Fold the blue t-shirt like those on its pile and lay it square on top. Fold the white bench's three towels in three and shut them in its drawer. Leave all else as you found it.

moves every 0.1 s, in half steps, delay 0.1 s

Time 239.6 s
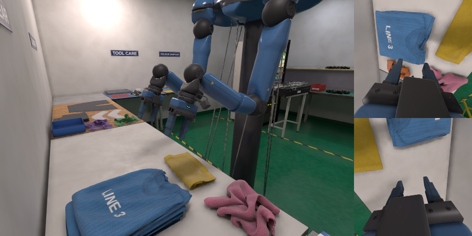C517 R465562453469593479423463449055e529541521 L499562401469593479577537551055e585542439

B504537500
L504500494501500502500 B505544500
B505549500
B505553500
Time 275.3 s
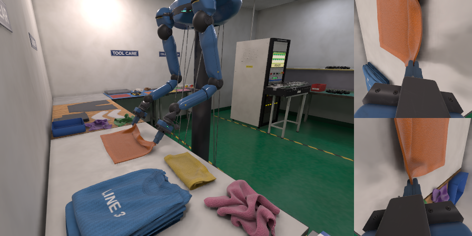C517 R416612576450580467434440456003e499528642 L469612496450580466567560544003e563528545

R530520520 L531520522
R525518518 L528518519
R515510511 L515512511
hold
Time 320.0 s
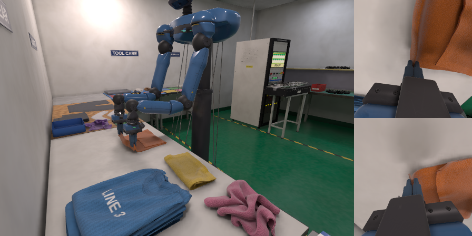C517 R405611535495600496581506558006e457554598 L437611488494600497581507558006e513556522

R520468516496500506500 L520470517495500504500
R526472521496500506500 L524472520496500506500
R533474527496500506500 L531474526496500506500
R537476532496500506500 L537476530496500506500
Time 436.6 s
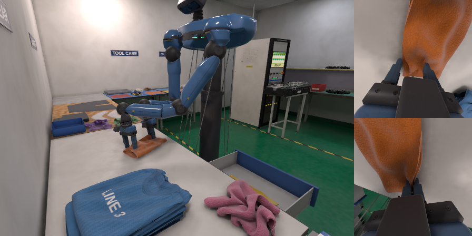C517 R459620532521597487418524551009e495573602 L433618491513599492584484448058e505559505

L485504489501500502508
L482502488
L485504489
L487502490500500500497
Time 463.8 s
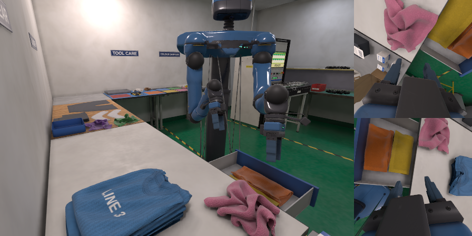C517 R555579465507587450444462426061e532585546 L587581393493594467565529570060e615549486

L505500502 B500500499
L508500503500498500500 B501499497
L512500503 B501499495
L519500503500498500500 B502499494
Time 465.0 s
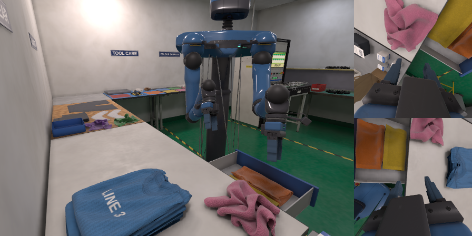C517 R544579464503587450438462431061e528585547 L588581393493594466565530570060e614555484

L557500513502492499500 B505496480
L560500514500492500500 B505496480
L563502515500492500500 B505496479
L565498516500490500500 B505496478
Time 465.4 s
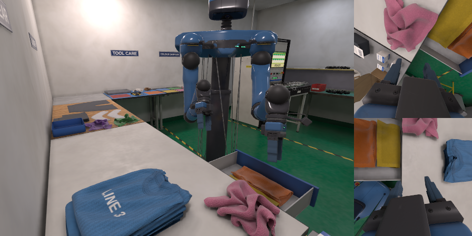C517 R535579465499587450434462435061e524585548 L588581393493594466565530570060e612560482

L565498516500490500500 B505495477
L565500516499490498500 B505495476
L566500518499490498500 B506495476
L568500517502490499500 B506495477
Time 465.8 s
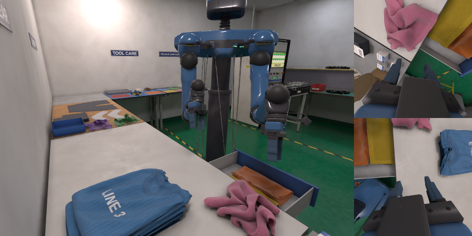C517 R525579466496587450430462440061e521585550 L588581393493594466565530570060e610564481

L569500514502492499500 B506495477
L567500515500492500500 B505496477
L565500516500490500500 B505496477
L565500516500490500500 B505496478
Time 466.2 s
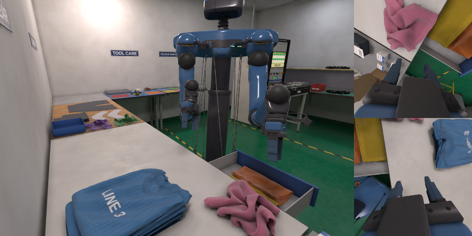C517 R515579468492587451425462445061e517585552 L588581393493594466565530570060e608568479

L563498515500490500500 B506495478
L560500514500492500500 B505495479
L556500513499492498500 B505496480
L553500512501492497500 B504497481
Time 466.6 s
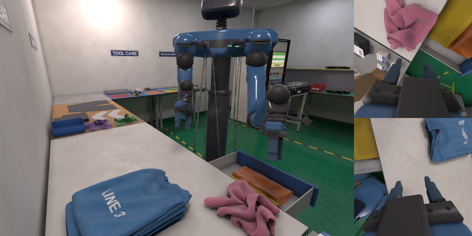C517 R506579470489587451422462450061e514585554 L588581393493594466565530570060e606570478

L553500512502494499500 B504497482
L549498512500494500500 B504496484
L543498510500494500500 B504497485
L538500508500494500500 B503497486
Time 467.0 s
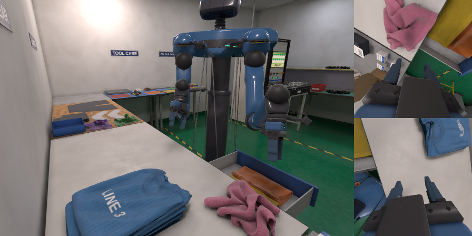C517 R500579473486587452419462455061e511585556 L588581393493594466565530570060e604572477

L532500508500494500500 B503498488
L529500507500496500500 B503498490
L524500505500498500500 B502498492
L521500504500498500500 B501499494
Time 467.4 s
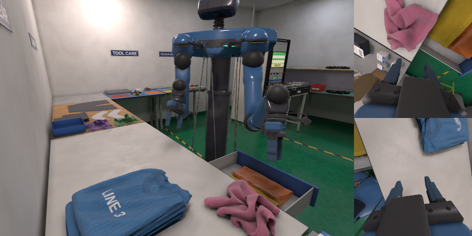C517 R495579474485587452418462458061e510585557 L588581393493594466565530570060e602574476

L514498503500498500500 B501499495
L508498503500498500500
L503500501
hold
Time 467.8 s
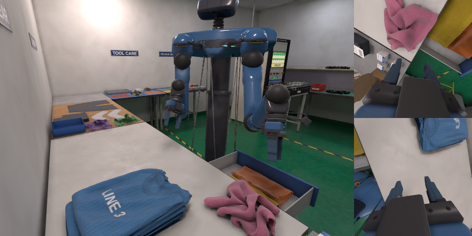C517 R494579475484587453417462459061e509585558 L588581393493594466565530570060e601574476

hold
hold
L496502491502486504500
L492506482501474508497
L491508478502470510500
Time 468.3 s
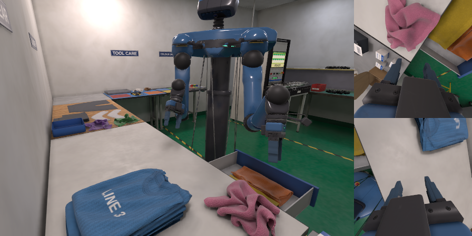C517 R494579475484587453417462459061e509585558 L588581392494594466559531575060e601574476

L492508477502468510500
L492506477502468510500
L491506478502470510500
L491506478502470510500
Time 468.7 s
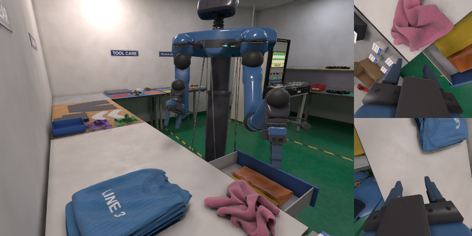C517 R494579475484587453417462458061e509585558 L586583387495594467536533587057e600572473

L492506477502468510496
L492508477502468510500
L492508477500470511500
L493506479500470511500
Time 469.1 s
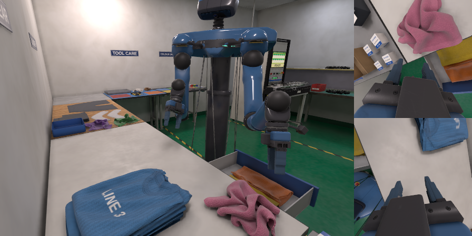C517 R494579475484587453417462459061e509585558 L584585381495594467511533594053e599570469

L491506480502468510497
L491506478501468508500
L492506477501470508500
L492508477502470510500
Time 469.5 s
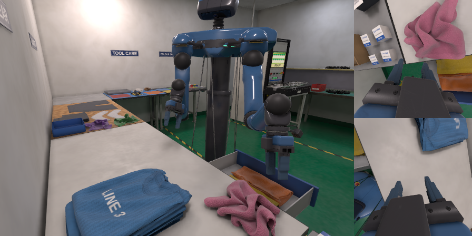C517 R494579475484587453417462459061e509585558 L582587377497595467486532594050e598567466

L491506478502470510500
L491506480502470510500
L491506480502470510496
L491506478502470510500
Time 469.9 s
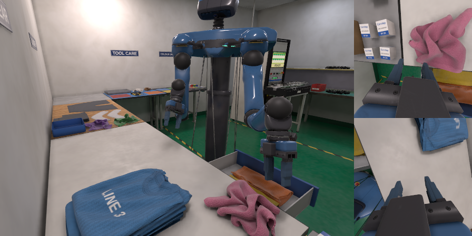C517 R494579475484587453417462458061e509585558 L580589371497595469462528588050e596564463

L492508477502468510494
L492506477502468510500
L492506477502470510500
L492506477502470510500
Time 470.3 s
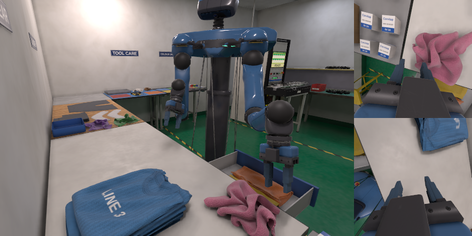C517 R494579475484587453417462459061e509585558 L578590366497595470440522576044e595561459

L493508479502470510500
L491506480500470511500
L491506478500468511496
L492506477502468510500
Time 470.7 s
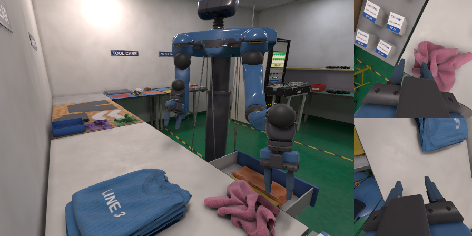C517 R494579475484587453417462458061e509585558 L576592361497595470421516560044e594557455

L493506479501472508500
L495504489500484504500
L499500498501494502500
L500498500
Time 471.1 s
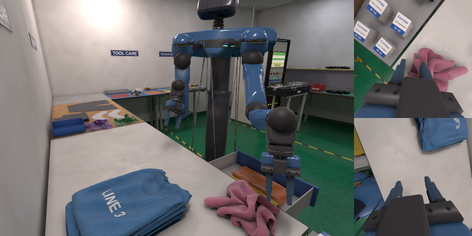C517 R494579475484587453417462458061e509585558 L575594358497596471412511546040e593553452

hold
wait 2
L503500501
L507500501 B500500498
L514498503 B501499496
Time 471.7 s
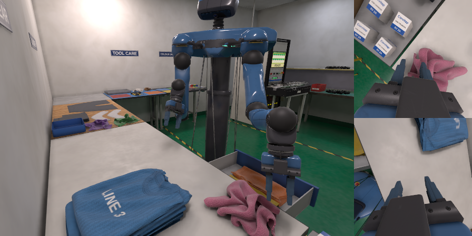C517 R494579475484587453417462458061e509585558 L575593358497596471412511546040e593553452

L519498503500498500500 B502499494
L523500503500496500500 B502498493
L530502505500496500500 B502498491
L537500506500496500500 B502498490
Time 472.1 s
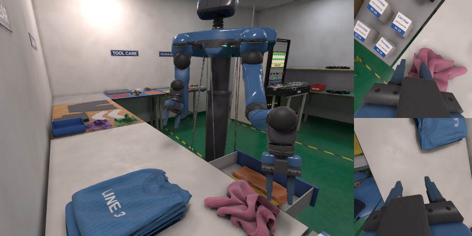C517 R492579476483587453417462460061e508585559 L575593358497596471412511546040e593554451

L542498506500494500500 B503498488
L546498506500494500500 B503497486
L551500507500494500500 B504497485
L556500509499494498500 B504497484
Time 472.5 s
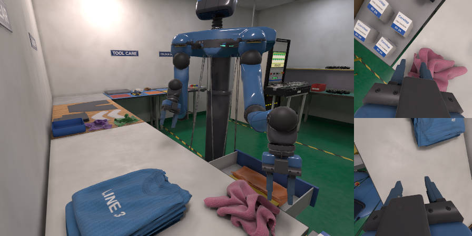C517 R487579478481587454415462463061e507585560 L575593358496596471412511545040e591556451

L560500509499492498500 B504497482
L563500510500492500500 B504496481
L567500510500492500500 B505496480
L572498511500492500500 B505496479
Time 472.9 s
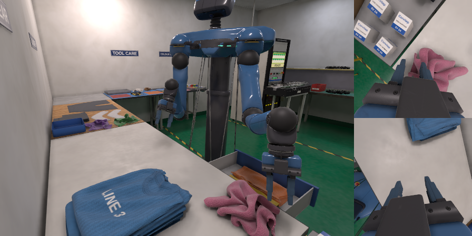C517 R481579482479587455413462468061e505585562 L575593358497596471412511545040e589560451

L572500511502492499500 B505496478
L574500510502492499500 B505495478
L576500511500490500500 B505495477
L580500514500490500500 B506495477
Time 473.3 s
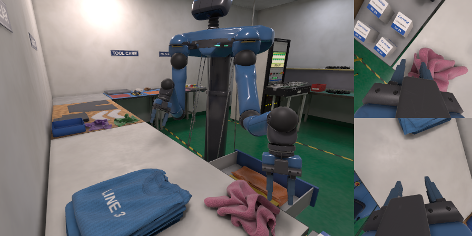C517 R473579486476587456411462474061e502585565 L575593358497596471412511546040e586562450

L579498512500490500500 B506496477
L578500510500490500500 B505496477
L579502512500490500500 B505495476
L580498514499490498500 B506495476
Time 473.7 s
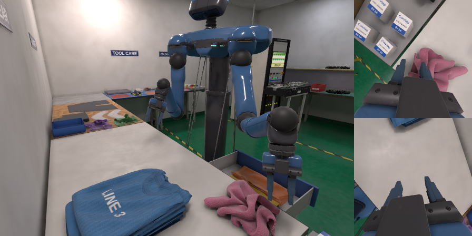C517 R465579492473587458410462480061e500585569 L576593358496596471412511545040e583565450

L577498513499492498500 B506495477
L574500510500492500500 B505496478
L574500510500490500500 B505496478
L572498511500490500500 B505496479
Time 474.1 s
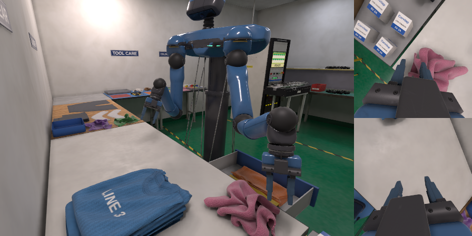C517 R457579498470587460408462487061e498585572 L575593358497596471412511546040e579567449

L569500510502492499500 B505496480
L563500510502492499500 B504496481
L559500510500494500500 B504496481
L556500509500494500500 B504496483
